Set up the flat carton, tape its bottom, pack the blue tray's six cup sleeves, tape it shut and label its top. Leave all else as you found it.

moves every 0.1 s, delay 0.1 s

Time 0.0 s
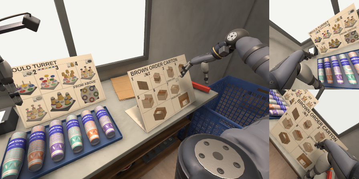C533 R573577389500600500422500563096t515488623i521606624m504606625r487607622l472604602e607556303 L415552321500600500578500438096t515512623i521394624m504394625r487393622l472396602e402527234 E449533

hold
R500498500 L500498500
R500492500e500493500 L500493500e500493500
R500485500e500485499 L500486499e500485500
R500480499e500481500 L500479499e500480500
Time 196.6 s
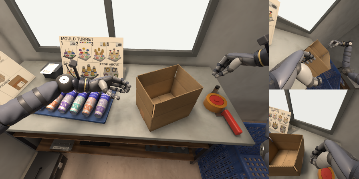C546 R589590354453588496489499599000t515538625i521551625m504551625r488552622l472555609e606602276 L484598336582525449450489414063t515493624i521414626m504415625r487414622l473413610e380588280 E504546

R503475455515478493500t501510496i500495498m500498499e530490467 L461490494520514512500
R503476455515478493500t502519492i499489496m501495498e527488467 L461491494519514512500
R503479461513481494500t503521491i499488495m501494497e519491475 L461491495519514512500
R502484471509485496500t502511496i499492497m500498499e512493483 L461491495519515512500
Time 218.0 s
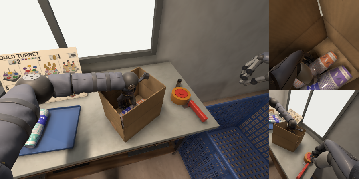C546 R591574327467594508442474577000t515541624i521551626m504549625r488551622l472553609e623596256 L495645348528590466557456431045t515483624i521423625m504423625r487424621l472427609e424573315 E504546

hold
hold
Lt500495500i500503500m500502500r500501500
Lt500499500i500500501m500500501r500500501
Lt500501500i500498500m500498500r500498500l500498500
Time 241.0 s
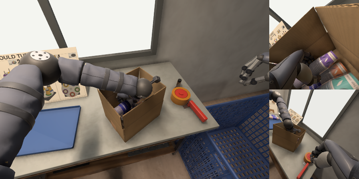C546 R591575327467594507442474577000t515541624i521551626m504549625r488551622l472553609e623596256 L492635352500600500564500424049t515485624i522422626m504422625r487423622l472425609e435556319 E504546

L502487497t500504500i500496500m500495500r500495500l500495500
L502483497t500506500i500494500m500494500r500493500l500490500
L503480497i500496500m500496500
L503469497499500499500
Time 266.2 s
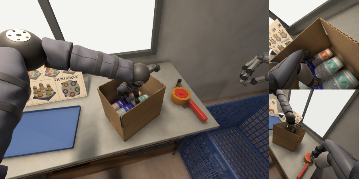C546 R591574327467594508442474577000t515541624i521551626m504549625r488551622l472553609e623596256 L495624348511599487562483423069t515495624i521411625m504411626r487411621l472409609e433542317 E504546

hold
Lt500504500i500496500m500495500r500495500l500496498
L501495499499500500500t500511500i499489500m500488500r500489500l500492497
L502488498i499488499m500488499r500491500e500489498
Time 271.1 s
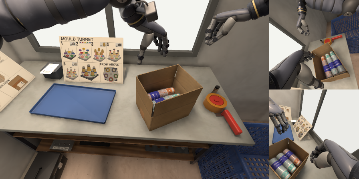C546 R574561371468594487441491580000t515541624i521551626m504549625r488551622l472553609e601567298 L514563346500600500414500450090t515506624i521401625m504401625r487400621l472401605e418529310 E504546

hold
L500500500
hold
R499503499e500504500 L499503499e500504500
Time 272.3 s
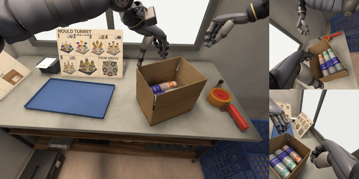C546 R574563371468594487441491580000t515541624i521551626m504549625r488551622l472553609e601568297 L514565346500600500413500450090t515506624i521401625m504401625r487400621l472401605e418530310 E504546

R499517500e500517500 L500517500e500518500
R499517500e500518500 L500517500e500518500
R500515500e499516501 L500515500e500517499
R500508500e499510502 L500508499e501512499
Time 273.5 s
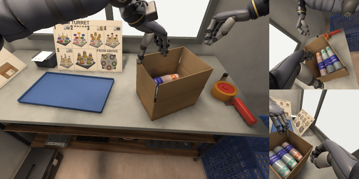C546 R573561370469594487441492580000t515541624i521551626m504549625r488551622l472553609e601568297 L515564347500600501413500450090t515506624i521401625m504401625r487400621l472401605e419529310 E504546

R466506467494504494500e512508490 L513508513503502501500
R464507465493504493500e513501490 L513508514504502502500
R463507465492505493500e512493492 L513508513504503502500
R465508466493505493500e508493495 L513509512503503501500
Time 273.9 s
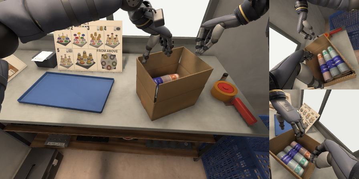C546 R559564356478595480446505584000t515541624i521551626m504549625r488551622l472553609e606572293 L520567352498600505412500453090t515506624i521401625m504401625r487400621l472401605e425530313 E504546

R467511467494504494500e506494496 L512512512503503501500
R475519476495503496500e506499495 L508520509
R488529488e507508492 L504529505
R498530493 L500529506501500500500
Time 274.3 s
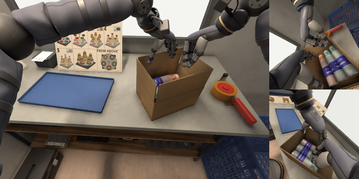C546 R545570342485595473453517587000t515541624i521551626m504549625r488551622l472553609e609570291 L525573358496600509410500457090t515506624i521401625m504401625r487400621l472401605e431534315 E504546

R504522490499500500500 L496521510
R506512486 L494513514
R507505484 L492506516
R507503483t501503500 L492502518
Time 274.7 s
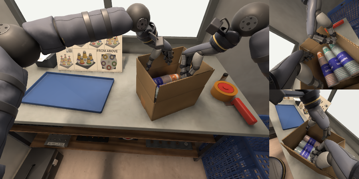C546 R546580338485595472453518587000t515541623i521551626m504549625r488551622l472553609e613575285 L524582362496599509410501457090t515506624i521401625m504401625r487400621l472401605e430539316 E504546

R507503484 L491503519
R503501493 L496501510
R497498506t501506498i499492497m500497499 L502498495l496500500e500495499
R494490515t502517492i498486494m500494497 L506490485l495500500e499487497
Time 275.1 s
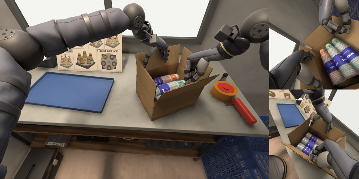C546 R548580332485595472454518587000t515544623i521553626m504550625r488551622l472553609e617576281 L521583368496599510409501458090t515506624i521401625m504401625r488400621l475401605e431542317 E504546

R493481518t504526486i498482492m501492496 L507480481l495499500
R498472517501499501500t503517491i499487495m501495497 L504471483
R506467516502499502500t502507496i500492497m500497498 L499466487499499500500
R517472522504498504500t501498500i500497499m499500500 L494472488498498499500l501499499
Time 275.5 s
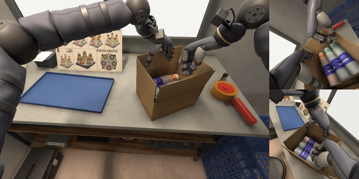C546 R546573339485595472453518586000t514547622i521552626m504550625r488551622l472553609e612571288 L524576361496599510410501457090t515506624i521401625m504401625r487400621l471401605e431536315 E504546

R527484531506496506500t500497500i500498499 L491483486497498499500
R533492536507496506500 L489491484496498499500
R535494537507496507500 L488493484496497499500
R534494536507496507500m501500500 L487494483497497498500e483492493
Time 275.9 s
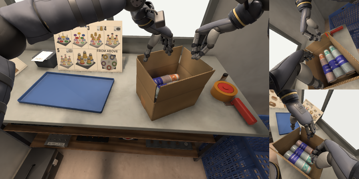C546 R557565352479595478448508585000t514542623i521551626m503550625r488551622l472553609e611568289 L520567355497600506411500454090t515506624i521401625m504400625r487400621l472401605e426532313 E504546

R533493536507496507500 L487493483497497498500e483493493
R528494530506496505500 L489493486497498499500
R520497522504497504500 L493496490498499499500
R512499513 L496498494498499500500
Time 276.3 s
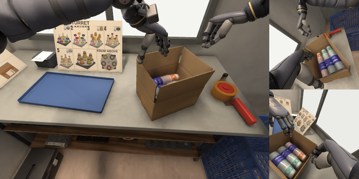C546 R571562367470594485442494581000t514542622i522551625m504550625r488551622l472553609e608564293 L515564348500600501413500450090t515506624i521401625m504400625r487400621l472400605e419529311 E504546

R504499505501500500500
Rt501501500i500498500 L500499500500500500500
R500499499501500500500t501502500 L500500500
R500500500
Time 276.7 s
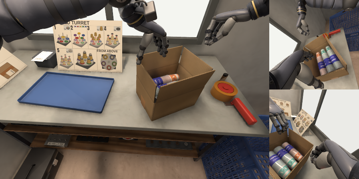C546 R574561371468594487441492580000t514541623i522551626m504550625r488551622l472553609e606562294 L514563346500600500414500450090t515506624i521401625m504400625r487400621l472400605e418529310 E504546

hold
R498509499 L501509500
R495522498 L503522501
R493531498 L504531502
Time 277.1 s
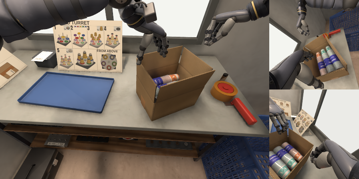C546 R574562371468594487441491580000t514542623i522551626m504550625r488551622l472553609e607564293 L514564346500600500414500450090t515506624i521401625m504400625r487400621l472400605e418530310 E504546

R492535498 L505535503e501512504
R489529496 L507529503
R484519493i499498499 L510518503
R480511492 L511509503
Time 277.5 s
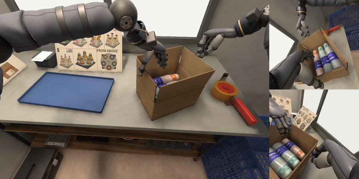C546 R570576369468594487441491580000t514542623i522551626m504550625r488551622l472553609e608573290 L516578347500600500413500450090t515506624i521401625m504400625r487400621l472400605e419535312 E504546

R478508491e503506496 L512503504
R478508490e503507495 L513501506
R479511489 L515502507
R482514487 L517504509t500497500
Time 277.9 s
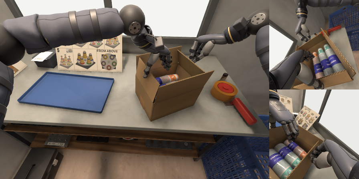C546 R561580366468594488441491580000t514541623i521551626m504550625r488551622l472553609e610577288 L522581349500600500413500450092t515508624i521401625m504400625r487400621l472400605e424536314 E504546

R486516485 L519505511t500494501
R491518484 L517508513t499491502
R495519483 L514511516t500489503
R499519483 L511514519t500488503
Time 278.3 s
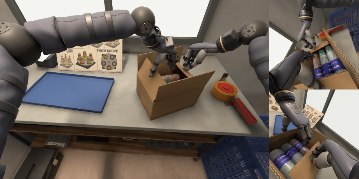C546 R555586360468594488441491580000t514542623i521551626m504550625r488551622l472553609e612583284 L529583354500600500414499450096t515512622i521401625m504400625r487400621l472400605e432538317 E504546

R501519485 L509517520t499487503
R501515489 L507520517t498488502
R501510493m500499500 L506523513t497489502
R501507496 L504523510t497490502e506511502
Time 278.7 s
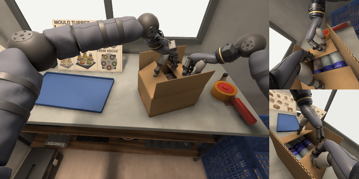C546 R555593354468594488441490580000t514542623i521551626m504550625r488551622l472553609e615587278 L533590361499600499414499450091t517507624i521401625m504400625r487400621l472400605e439544318 E504546

L504521508t496491501e504510501
R501504500 L503516506t497493501e504506501
Lt497495500e500503500
Lt498498500
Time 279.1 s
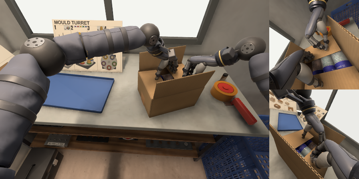C546 R555595353468594487441491580000t514542623i521551626m504550625r488551622l472553609e616588276 L535597364500600500414500450085t515501625i521401625m504402625r487400621l472400605e442547319 E504546

hold
Lt499500500m499498500
Lt499501500
Lt499502500m499497500
R501500501 Lt500503500
hold
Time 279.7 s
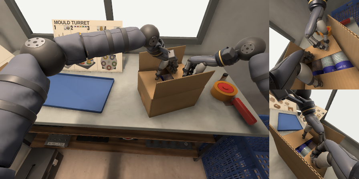C546 R555595353468594487441491580000t514542623i521551626m504550625r488551622l472553609e616588276 L535597364500600500414500450085t514501625i521401625m504402625r487400621l472400605e442547319 E504546

Lt500504499m500497501
Lt500504499
Lt500505499
hold
R502498501i500497499 Lt501504499
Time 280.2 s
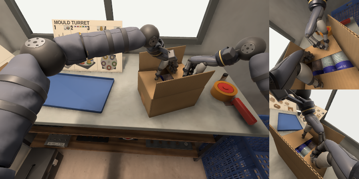C546 R555595353468594487441491580000t514542623i521551626m504550625r488551622l472553609e616588276 L535597365500600500414500450088t514503625i521401625m504401626r487400621l472400605e442547319 E504546

R508488503500503500500 L498503501498500500500
R515477504500505500500 L498503501496500499500
R519470503500506500500 L498503500495500499500m500498499
R518466501500505500500 L499503501495500499500
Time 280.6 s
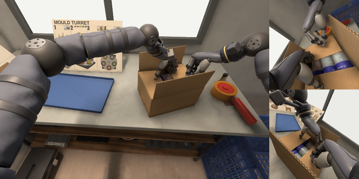C546 R559589354468594489444491583000t514542623i521551626m504550625r488551622l472553609e617585277 L535597365501600498414500450091t515506624i521401625m504400626r487400621l472400605e442548319 E504546

R514463496500503500500 L499503501495500499500
R509462490500502499500 L499503500496500499500
R501465483500503496500 L499503500497500499500t500501499l500497499
R494471479501504493500 Lt501500499
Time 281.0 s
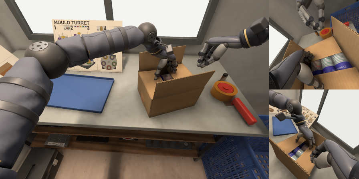C546 R565576353467594491449491585000t514542623i521551626m504550625r488551622l472553609e619578278 L535597365503600492414498450092t515507624i521401625m504400625r487400621l472400604e442550319 E504546

R484485478502507489500 L499503500498500500500t501500500l499499500
R476498477502509485500 Lt501499500l500503502
R474504477502510484500 Lt501499501m501500501l500504502
R476504480503509486500
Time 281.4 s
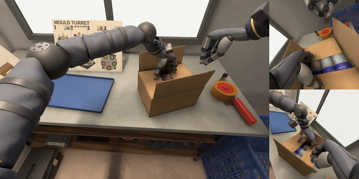C546 R559566342483598496457496590000t514542623i521551626m504550625r488551622l472553609e620572278 L535597365503599489414498450092t515507624i521401625m504400625r487400621l472399604e443550319 E504546

R481503485502507490500 Lt501498501l500502501
R488502490501505493500 Ll500502501
R494501496 Lm501501500
Ll501500500
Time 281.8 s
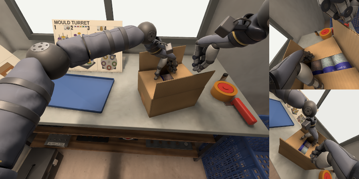C546 R552568335499600500468499595000t514542623i521551626m504550625r488551622l472553609e617568283 L535597365503599489414497450092t515507624i521401625m504400625r487400621l472402606e443550319 E504546

Ll500499499
Rt501503500 Lt501498500l500498499
R500502500
R500510500 Lt502497500m500501500
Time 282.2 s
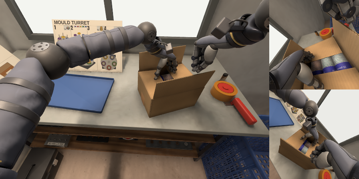C546 R551567335500600500468500595000t514542623i521551626m504550625r488551622l472553609e617568283 L535597365503599489414497450092t515507624i521401625m504400625r487400621l473404606e443550319 E504546

R500517500t501502499 Lt502497501l499497499
R500516502
R499512506 Lt501496501
R496511513
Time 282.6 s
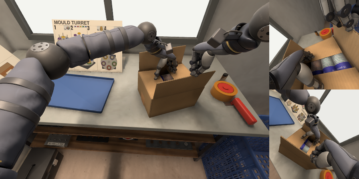C546 R551572335499600501468499595000t515541624i521551626m504547624r488551622l472553609e618570282 L535597365503599489414497450091t515507624i521401625m504400625r487400621l472401605e443550319 E504546

R494511520t500506498i499495498m500502502r500496500l500496500 Lt502497501m499502501
R494514522t501507498
R494516522500500500500
R494519520503500501500 L500504501499500500500
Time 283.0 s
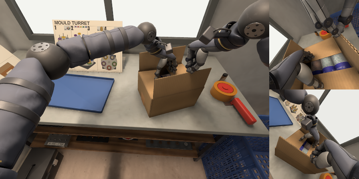C546 R550573342499600501468499595000t515541623i521550625m505545622r488548622l472550609e615571286 L535597365504599489414498450090t515505624i521401625m504400625r487400621l472400605e443551320 E504546

R495521519506500502500t501507498m500503502r500504500l501503500
R496523515508500503500t501508498
R497522511510500504500t501506498m500500502r500499500l500499500
R498518506509500503500t501505499e509513486
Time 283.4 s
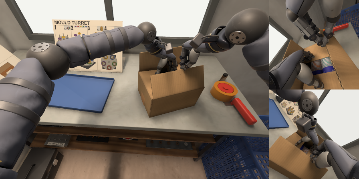C546 R547577351497599511468488594000t515542623i521551626m505549623r488550622l473552609e614575285 L535597365504599489413498450090t515505625i521401625m504401626r487400621l472400605e443551319 E504546

R499513503506500502500 Lm500501500
R500509501
R500507500500500501500
R501506500
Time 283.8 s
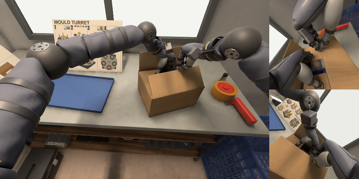C546 R546580353494597522469477592000t515543624i521551626m504552626r488547622l472549609e616578282 L535597365504599489413498450090t515506625i521401625m504401626r487400621l472400605e443550319 E504546

Lm500501500
R501506500500500500500
R500509501505500502500t501500499i500499499m500500499r499505500l499505500
R500512502511500504500t501492500i500507500m500507500r500510500l499511501
